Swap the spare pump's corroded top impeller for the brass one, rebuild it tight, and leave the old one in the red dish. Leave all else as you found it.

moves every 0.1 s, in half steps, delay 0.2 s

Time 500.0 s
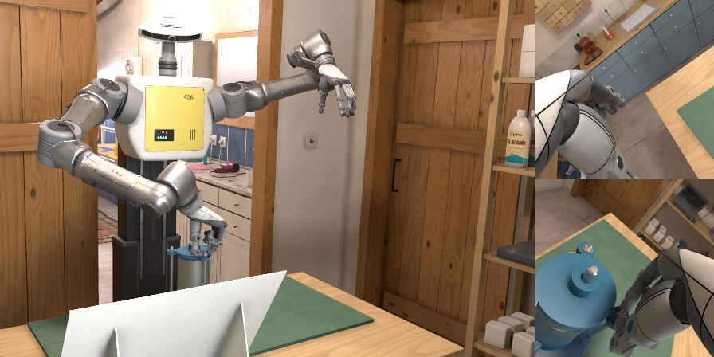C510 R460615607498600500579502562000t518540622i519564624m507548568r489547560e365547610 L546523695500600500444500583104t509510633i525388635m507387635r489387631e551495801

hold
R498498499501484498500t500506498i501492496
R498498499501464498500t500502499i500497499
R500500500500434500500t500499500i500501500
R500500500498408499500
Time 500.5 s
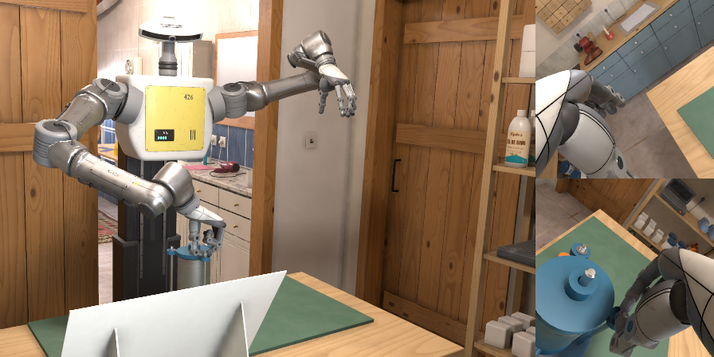C510 R460615607500600500578500563000t518540622i519564624m507548568r489547560e362547610 L546523695500600500444500583104t509510633i525388635m507387635r489387631e551495801

R501500503500392500500t500499500
R501500504499390502500t500499500i500500499
R498500506499390502500t499497500i500502500
R494498504497388501500t499496500i500502500
R494498504497388501500t499498500
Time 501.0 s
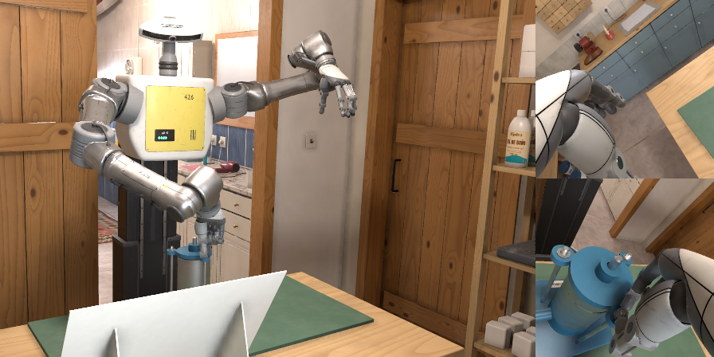C510 R461615607501600500505500600003t518538622i519567624m507548568r489547560e385547612 L547523694500600500444500583104t509510633i525388635m507387635r489387631e551495801

R495498502497390503500i500501500
R497498503499390504500
R497498503499390502500
R495498502499390502500
R493498502497388501500
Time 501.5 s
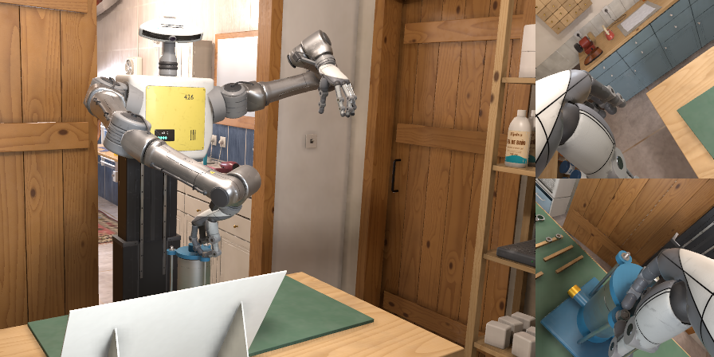C510 R461616607501600501420500560007t517535622i519568623m507548568r489547560e406540617 L546523695500600500444500583104t509510633i525388635m507387635r489387631e551495801

R493498502497388501500
R495498502499390502500m500500501r500500501
R496496501499390502500m500499502r500499502
R496496499499392502500t500499500i500499500m500499506r500498505
R494496500500392500500m500500506r500497506
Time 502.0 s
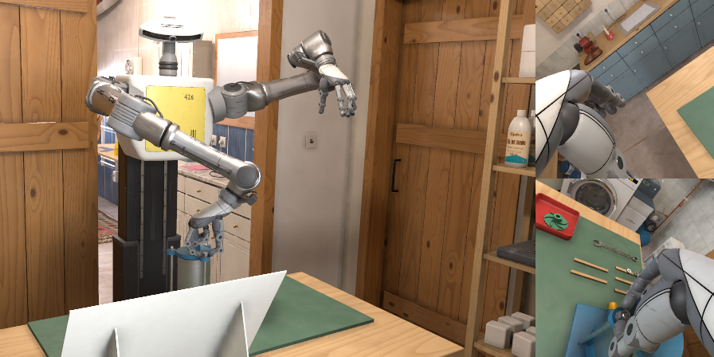C510 R460616607500600500406500465007t517535622i519568624m507548569r489547561e409528616 L546523695500600500444500583104t509510633i525388635m507387635r489387631e551495801

R494498500500392500500i499499500m499500507r500498507
R494496500500392500500i499500500m499500506r500499505
R496494501500392500500r500500504
R496494499501394498500r500500502
R496496499501394498500m500500502
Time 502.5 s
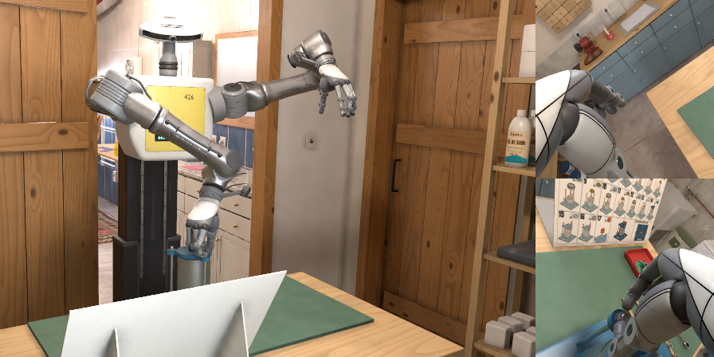C510 R460615607499600500468500405007t517534622i518568624m507547577r489544569e400515612 L546523695500600500444500583104t509510633i525388635m507387635r489387631e551495801

R496498499501392498500
R496498499501392498500r500500501
R494500498503392499500t500498501e450460497
R494502498503400497500t499497501
R499498497501436496500t500499501
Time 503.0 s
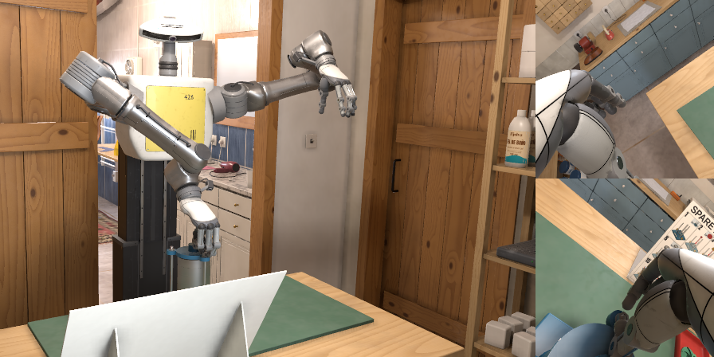C510 R460615607498600499568501427006t517535622i518568624m507547580r489544571e383505609 L547523695500600500444500583104t509510633i525388635m507387635r489387631e551495801

R499498497501476496500
hold
hold
Rt500503500i500498500
R496498499t501506500i501495500
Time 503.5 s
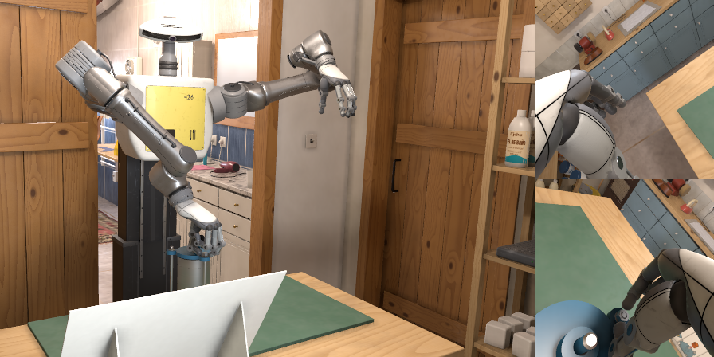C510 R460615607500600500591500458008t517534623i518568624m507547580r489544571e381499609 L547523695500600500444500583104t509510633i525388635m507387635r489387631e551495801

hold
R498498499t501506500i500495500
Rt501503499i500498499
Rt501506498i501496498m500500498r500500498
Rt501509496i501493496m500500496r500500497
Rt501510496i501492496r500500497
R499498502500504500500t501511496m500500497r500500497
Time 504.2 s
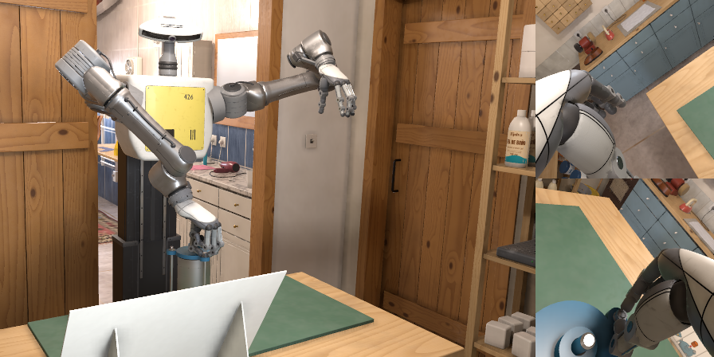C510 R460615606500600500590500457002t517538623i519564624m507547580r489544571e381499609 L546523695500600500444500583104t509510633i525388635m507387635r489387631e551495801

R499498504500522500500t501511496m500500497r500500497
R499498504500548500500t501510496m500500497r500500497e496528494
R501498504500580500500t501510496m500500497r500500497
R502498507500602500500t501510496m500500497r500501497e540544499
R502498507498614499500t501510497m500500497r500501497
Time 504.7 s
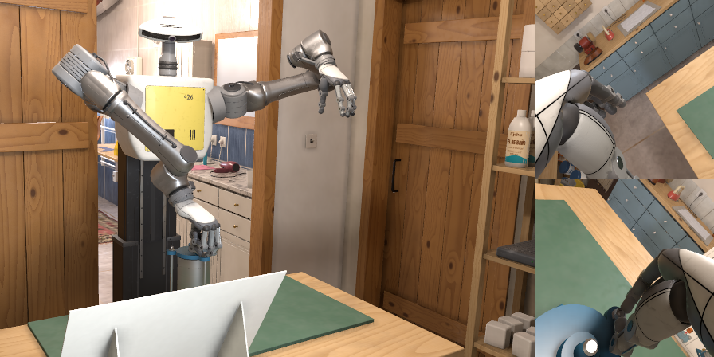C510 R459615606500600500582500443000t518539622i519562623m507547574r489544566e379502609 L546523694500600500444500583104t509510633i525388635m507387635r489387631e551495801

R504498506497618501500t501510496m500500497r500501497
R507498505499618502500
R505498504499618502500t501511496i501495498m500501498r500501498
R506498502499618502500t501511496
R506498500499616502500t501511496r500501499
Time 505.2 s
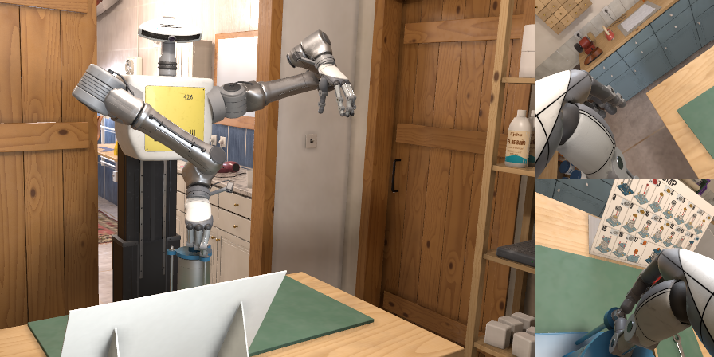C510 R459615607501600501498501400000t518538623i519561622m507547570r489545562e393513610 L546523695500600500444500583104t509510633i525388635m507387635r489387631e551495801

R507498498499616502500t501511496m500501499
R506498496499618502500
R503500497499618502500
R498502499501616503500t500509497i501492496e537540522
R498502499500616500500t500508498
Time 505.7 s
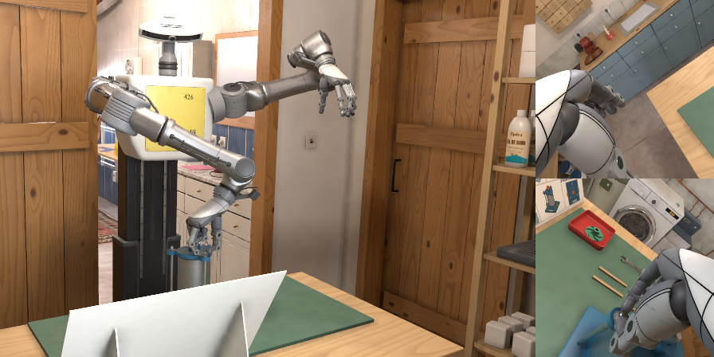C510 R460615608501600500412501452000t518540622i519563624m507548568r489546560e407527615 L547523695500600500443500583104t509510633i525388635m507387635r489387631e551495801

R498500499500618500500t500507498i502491496
R498502499500618500500t500507498
R496502499501616498500t500507497
R496502499501616498500t500507497
R496502499501618498500t500507498
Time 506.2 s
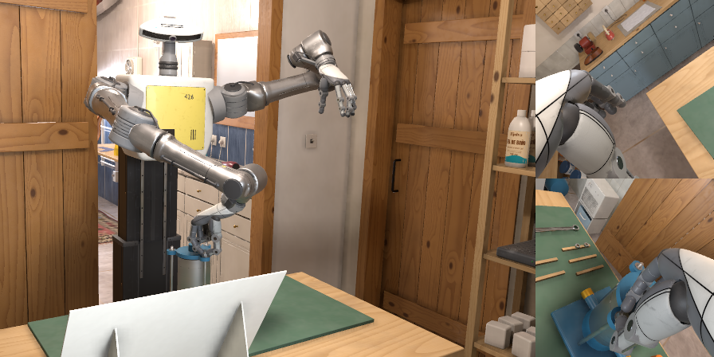C510 R461615607499600500414500552000t518541622i519564624m507549568r489546560e409537618 L546523695500600500444500583104t509510633i525388635m507387635r489387631e551494801

R496502499501618498500t500507498
R496502499501616498500t500507498
R496502499501618498500t500507498i501490495
R496502499501618496500t500507498
R496502499501618496500t500507498i501491496
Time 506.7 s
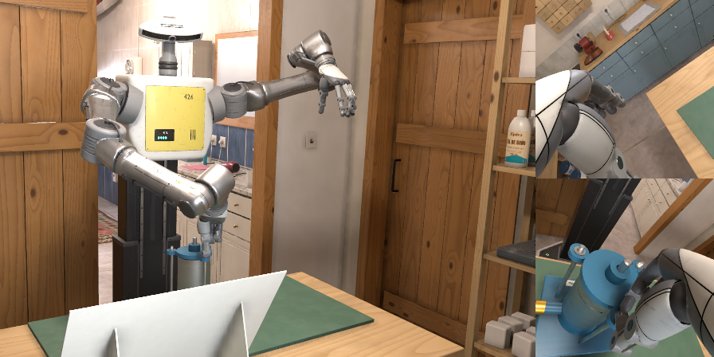C510 R461615607499600499491501600000t518541621i519564624m507549568r489546560e389545612 L546523695500600500444500583104t509510633i525388635m507387635r489387631e551494801

R497502497501610496500t500507498
R496502499501570496500t500507498
R498502499501528496500t499504499i501495498
Rt499502499i501496498m500499502r500499502
Rt499502500m500499504r500499503
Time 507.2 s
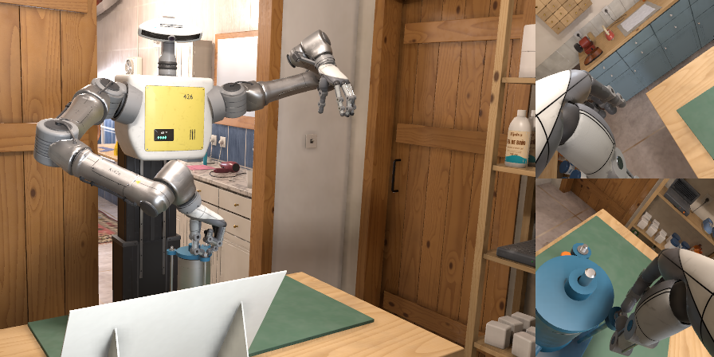C510 R460615606499600499580501560000t518541622i519564623m507549568r489546560e363546610 L546523695500600500444500583104t509510633i525388635m507387635r489387631e551495801

R497498501500500500500t499503500m500499504r500499504
Rt499503499i500497499m500500503
Rt499503499m500500502
Rt499503499i500496499
R497498501t499503499
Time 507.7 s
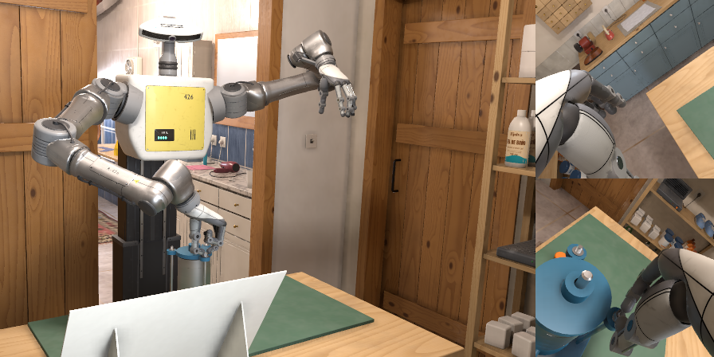C510 R460614606499600499582501557000t518540622i519563622m507547572r489545564e362546610 L546523695500600500444500583104t509510633i525388635m507387635r489387631e551495801

Rt499503499r500500501
Rt499504499
Rt499505499i501495499
Rt499505498i501495498m500500499r500500499
R497502501501490498500t500502499i501497499r500500499
R497506501501476498500t500500499i500500499m500500501r500500499
R497508501500448500500t500499500i500501500m500500501r500500501
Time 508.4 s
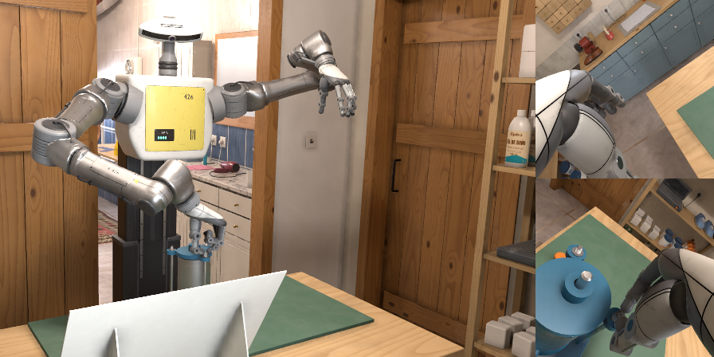C510 R460614606499600500582501557000t518540622i519563623m507547573r489545565e362546610 L546523695500600500444500583104t509510633i525388635m507387635r489387631e551494801

R497506501499416502500t500499500r500500501
R499506502499396502500t500498500i500501500
R499502502499392502500t500498500i500501499
R499498504499390502500t499496500i499502499
R497496503499390502500
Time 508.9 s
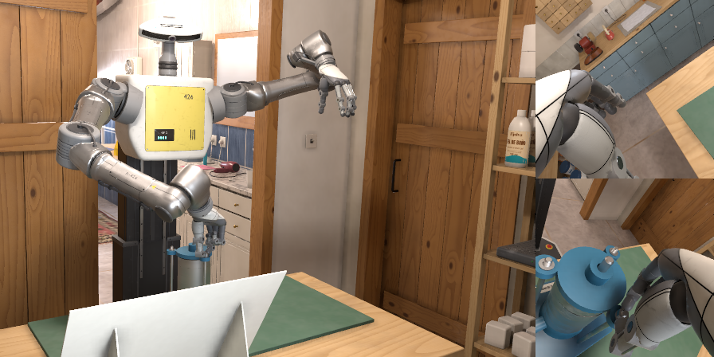C510 R461616606501600500531500595002t518538622i519566623m507547573r489545565e377548611 L547523695500600500444500583104t509510633i525388635m507387635r489387631e551495801

R496496505499390502500t500498500
R496496505499390502500
R497496503499390502500t500499500i500499500m500500502r500499501
R497496503499390504500i500499501m500500503r500499503
R497496503497390503500m500500505r500499504
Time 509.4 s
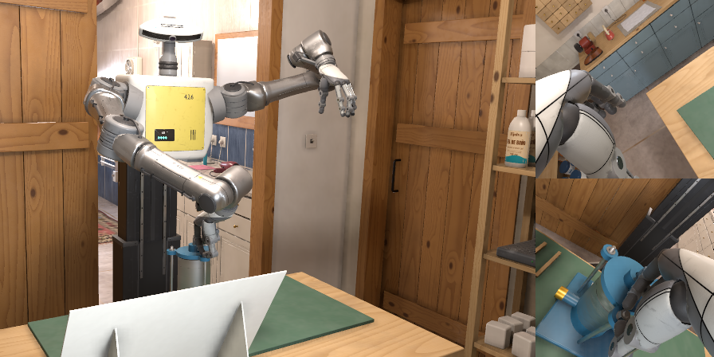C510 R460616607501600501438500579006t517535622i518568623m507547573r489545565e402542616 L546523695500600500444500583104t509510633i525388635m507387635r489387631e551494801

R495496502497390501500m500499503
R493496502499390502500m500500502
R493498502499390502500m500500501r500500501
R496498501499392502500
R496496501500392500500m500500501r500500501
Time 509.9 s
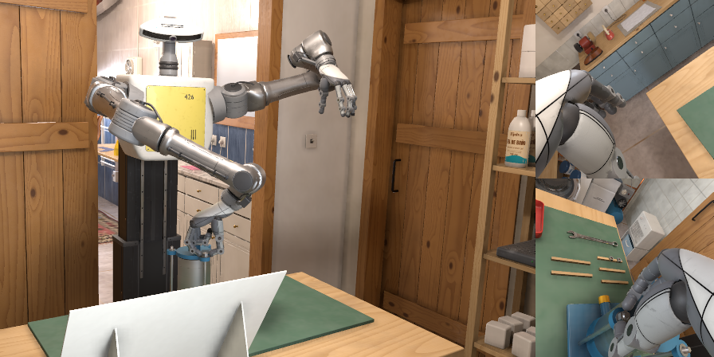C510 R460615607500600500400500492006t517534622i518567624m507547578r489544569e410532617 L547523695500600500444500583104t509510633i525388635m507387635r489387631e551494801

R496496501500392500500m500500501
R496496501500392500500
R496496501500394500500t500499501m500500501r500500501
R494496500500394500500
R494496498501392498500
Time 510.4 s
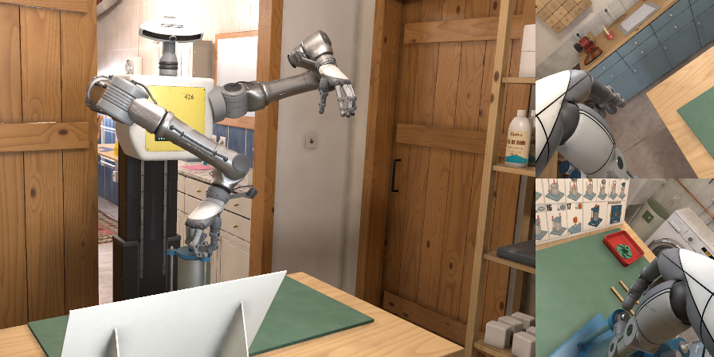C510 R460615607500600500452500412007t517534622i518568624m507547579r489544570e404518614 L547523695500600500444500583104t509510633i525388635m507387635r489387631e551494801

R496494499501392498500
R496494499501394498500m500501501
R496496499501394498500e436466490
R496500499503392499500
R496504499503392499500e473454503
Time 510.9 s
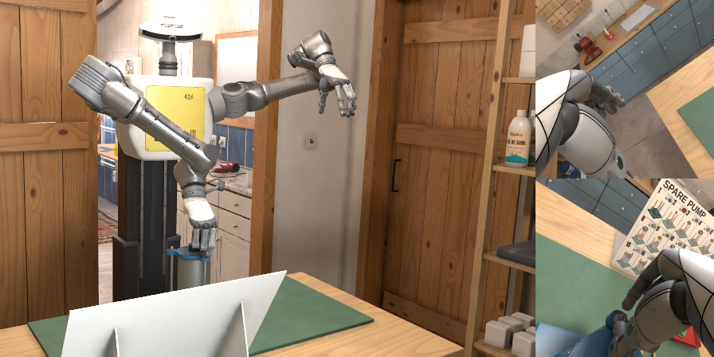C510 R460615607499600500545500411006t517535622i518568624m507547580r489544571e388507609 L546523695500600500444500583104t509510633i525388635m507387635r489387631e551494801

R497500497501420496500
R499496497501464496500
R499496497503492497500
hold
hold
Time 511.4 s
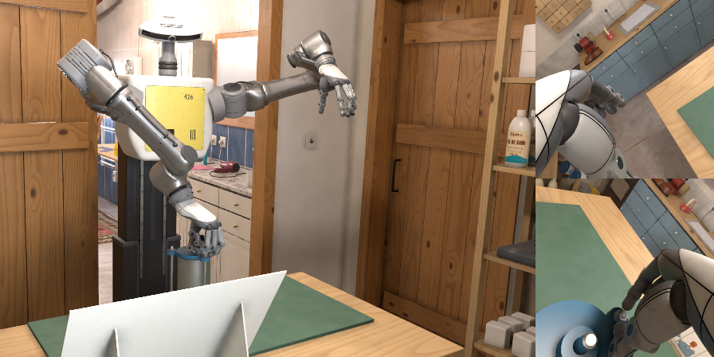C510 R460615606499600499591500458008t517534623i518567624m507547580r489544571e382498610 L546523695500600500444500583104t509510633i525388635m507387635r489387631e551495801

Rt500501500
R497500501t501504500i501496500
Rt501506500i501495500
Ri500495500
Rt500501500i500498500
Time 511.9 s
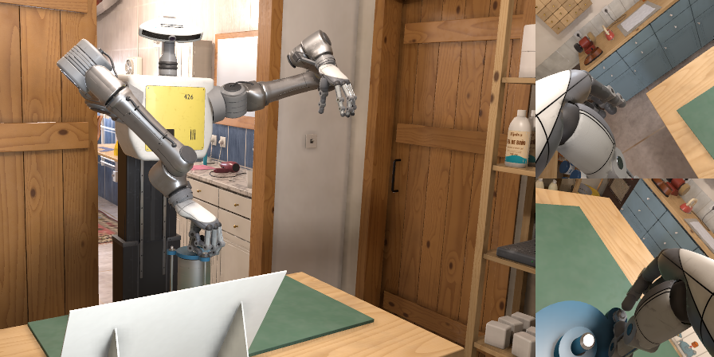C510 R460615606500600500591500458005t517536623i519566624m507547580r489544571e382498610 L546523695500600500444500583104t509510633i525388635m507387635r489387631e551494801

Rt500504498i500497498m500500499
R497500503t501507497i501494497m500500497r500500497
Rt501510497i502492496m500500496
Rt501509497r500500497
R499498504500514500500t501509497i502491496m500500497r500500497
R499498504500538500500t501509497i501491496m500500497r500500497
R499498504500566500500t501509497m500500497r500500497e498540493
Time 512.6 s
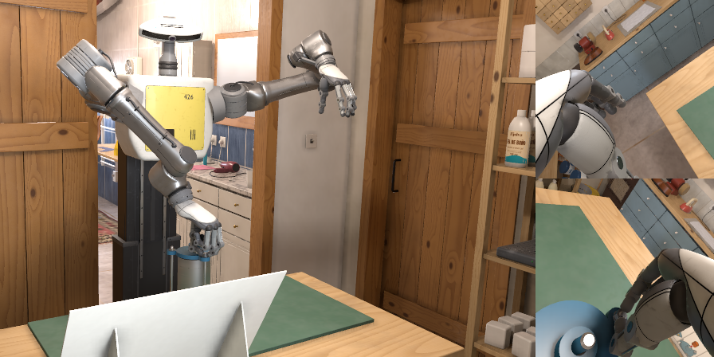C510 R460615606500600500591500458001t518538622i519563623m507547577r489544568e382498610 L546523694500600500444500583104t509510633i525388635m507387635r489387631e551494801

R497500503498590499500t501510497m500500497r500501497
R499500504497604501500t500510497m500500497r500501497
R501500504497610501500t500510496m500500497r500501497e573540509
R502500505499612502500t500510496m500500497r500501497
R502500505499612502500t500510496m500500497
